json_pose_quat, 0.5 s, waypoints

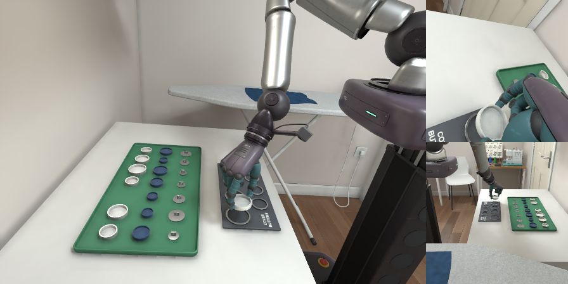R 404 117 65, -7 6 -100, 72 69 0, 31, tips 15 17 124, 15 79 125, 6 45 63, -10 43 56, -22 42 51. Camera 492 576 433, -2 -90 -44, -100 -2 8
{"arm": {"position": [0.404, 0.117, 0.065], "rotation": [0.042, -0.390, -0.920, -0.016], "gripper": 0.031, "thumb": [0.015, 0.017, 0.124], "index": [0.015, 0.079, 0.125], "middle": [0.006, 0.045, 0.063], "ring": [-0.010, 0.043, 0.056], "little": [-0.022, 0.042, 0.051]}}

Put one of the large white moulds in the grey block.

{"arm": {"position": [0.403, 0.114, 0.028], "rotation": [0.039, -0.391, -0.919, -0.016], "gripper": 0.015, "thumb": [0.015, 0.025, 0.123], "index": [0.016, 0.071, 0.124], "ring": [-0.011, 0.044, 0.055]}}
